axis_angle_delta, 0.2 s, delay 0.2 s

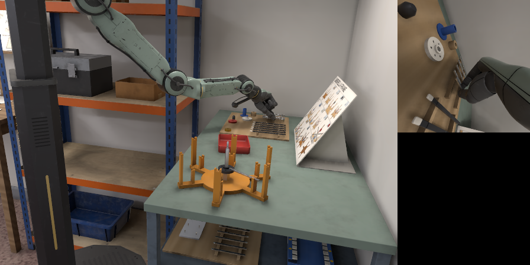R 905 -10 42, 53 -38 -76, 70 70 14, 0, tips 19 46 148, 22 66 150, 8 52 78, -13 50 69. Base. Camera -175 -1171 470, 47 82 -32, 87 -49 3

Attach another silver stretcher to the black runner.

position: 0.0 0.0 2.0; rotation: 0.48 0.72 -0.50 0.1; thumb: 0.2 1.3 -0.4; index: 0.2 -1.2 -0.5; middle: 0.0 0.1 -0.1; ring: 0.0 0.1 -0.2
base: 0.0 0.0 0.0
